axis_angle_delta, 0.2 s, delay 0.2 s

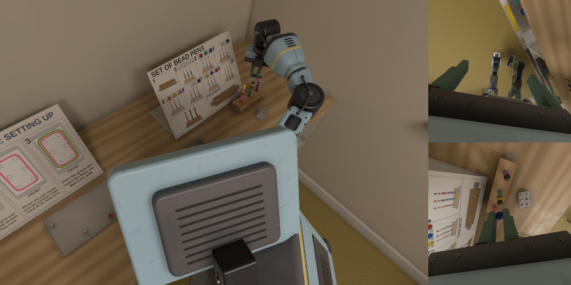R 26 -807 960, 1 0 -100, -97 22 -1, 14. L 339 135 1044, 0 0 -100, 0 -100 0, 110. Base. Camera 217 66 1741, -4 -55 -83, -100 -5 8

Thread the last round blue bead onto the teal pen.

right position: -0.4 -0.5 -0.7; rotation: -0.88 0.42 -0.20 0.5; gripper: 0.0
left position: 0.0 0.0 0.0
